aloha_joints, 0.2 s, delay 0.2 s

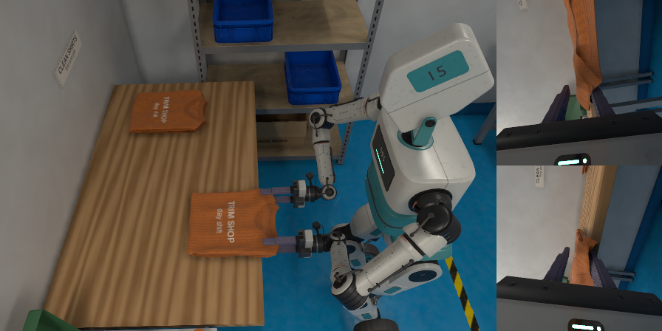R joints 50 29 -117 100 -47 -93 32, 504 -128 781, 100 1 -4, -4 0 -100, 45. L joints 52 23 -120 98 -42 -97 31, 504 95 781, 100 0 -4, -4 0 -100, 45. Torso joints 323. Base. Camera 552 798 2071, 1 -64 -76, -100 1 -2
[0.904, 0.395, -2.086, 1.709, -0.734, -1.691, 0.545, 0.35, 0.873, 0.510, -2.049, 1.748, -0.813, -1.629, 0.551, 0.35, 0.323, 0.000, 0.000, 0.000]

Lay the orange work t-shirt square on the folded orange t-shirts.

[0.896, 0.391, -2.086, 1.687, -0.738, -1.682, 0.557, 0.14, 0.861, 0.497, -2.042, 1.722, -0.815, -1.631, 0.565, 0.14, 0.323, 0.000, 0.000, 0.000]
